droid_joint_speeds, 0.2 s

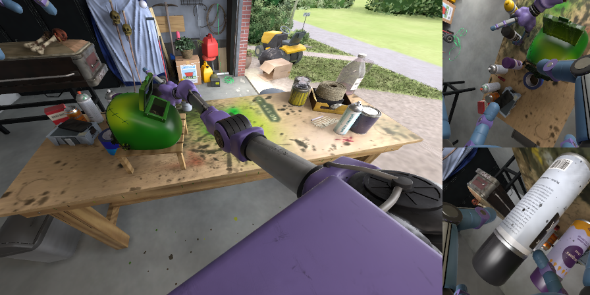R joints 66 3 23 60 -40 -135, 1013 -189 148, 84 39 -39, -42 91 0, 90, tips 0 -55 179, 146 0 158, 0 55 178, -146 0 157. L joints 99 -6 42 83 -145 122, 777 76 579, 38 -42 -82, -74 -67 0, 92, tips 0 56 179, 146 0 157, 0 -56 179, -143 0 160. Camera 88 -42 630, 59 -37 -72, -53 -85 0

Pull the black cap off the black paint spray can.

[0.07, -0.01, -0.15, 0.06, 0.06, -0.11, 0.54, 0.000, 0.000, 0.000, 0.000, 0.000, 0.000, 0.000, 0.000, 0.000, 0.000, 0.000, 0.000, 0.00, 0.00, 0.00, 0.00, 0.00, 0.00, 0.53, 0.000, 0.000, 0.000, 0.000, 0.000, 0.000, 0.000, 0.000, 0.000, 0.000, 0.000, 0.000]
